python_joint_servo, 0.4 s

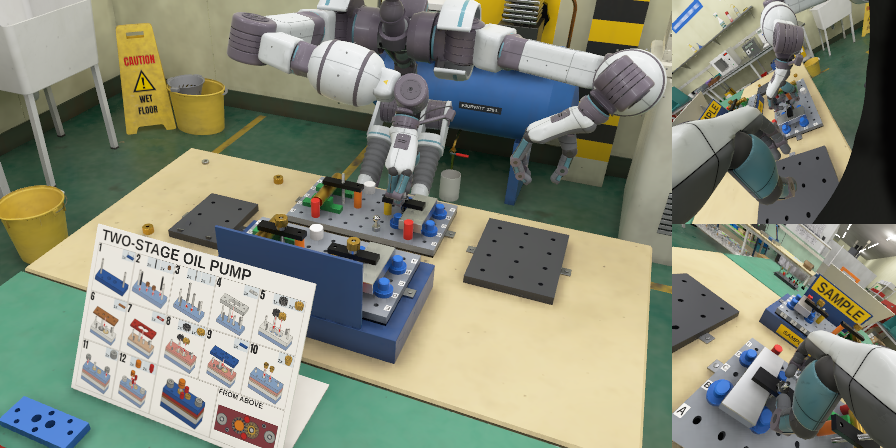R joints 138 10 -101 102 62 -82 96, 720 194 74, 1 -1 -100, 100 0 1, 18, tips 24 31 133, 25 85 135, 9 54 92. L joints 125 69 -71 79 121 -94 -64, 716 501 197, -1 1 -100, -17 99 1, 40, tips 21 -28 153, 33 -88 155, 9 -88 155. Torso joints 288. Base. Camera 2013 506 877, -78 -29 -55, -35 94 -1
right.servo_j([2.415, 0.174, -1.761, 1.780, 1.086, -1.427, 1.676])
right.gripper.move(0.018)
right.move_thumb(0.024, 0.031, 0.133)
right.move_index(0.025, 0.085, 0.135)
right.move_middle(0.009, 0.054, 0.092)
left.servo_j([2.182, 1.209, -1.231, 1.376, 2.104, -1.646, -1.119])
left.gripper.move(0.040)
left.move_thumb(0.021, -0.028, 0.153)
left.move_index(0.033, -0.088, 0.155)
left.move_middle(0.009, -0.088, 0.155)
torso.move(0.288)
base.move(0.000, 0.000, 0.000)

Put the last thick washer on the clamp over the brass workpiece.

right.servo_j([2.444, 0.178, -1.752, 1.781, 1.116, -1.432, 1.665])
left.servo_j([2.184, 1.209, -1.230, 1.377, 2.105, -1.647, -1.118])
left.move_thumb(0.022, -0.027, 0.153)
torso.move(0.287)
